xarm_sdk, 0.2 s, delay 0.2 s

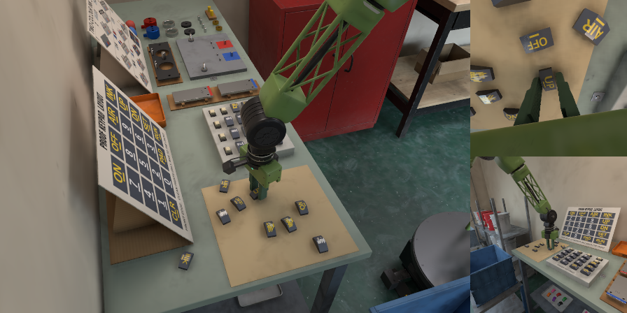R 925 59 856, 0 0 -100, 47 -88 0, 26. Base. Camera 1039 675 1613, -6 -71 -70, -100 9 0
arm.set_servo_cartesian([925.1, 58.8, 856.4, 179.9, 0.0, 28.2])
arm.set_gripper_position(216)
base.move(0.0, 0.0, 0.0)

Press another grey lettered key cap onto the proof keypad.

arm.set_servo_cartesian([925.0, 58.8, 853.8, 179.9, 0.0, 27.9])
arm.set_gripper_position(71)
